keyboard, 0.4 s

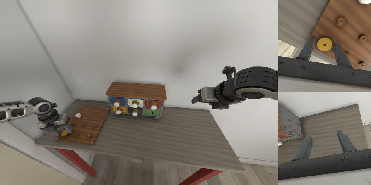R 282 292 306, 7 83 56, 99 0 -11, 62. L -417 498 278, 0 100 0, 98 0 22, 50. Base. Camera 528, 0 62 79, 100 0 0

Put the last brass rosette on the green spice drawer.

L> f1 x22
